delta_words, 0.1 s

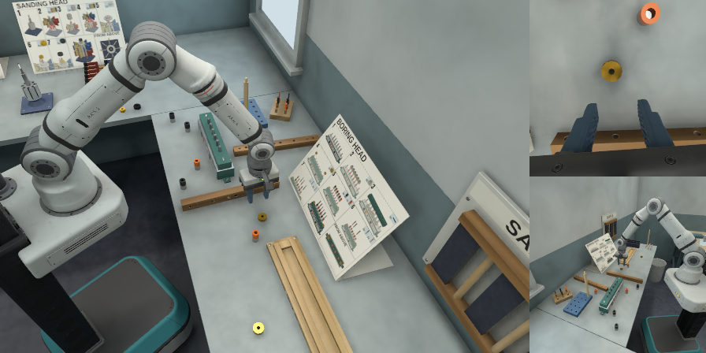R 19 933 776, 0 100 0, -92 0 -38, 43. Base. Camera 1019, 3 73 68, 100 -4 0

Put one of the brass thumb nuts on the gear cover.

R right 14 down 24 near 21 tipaway 0 B500500500
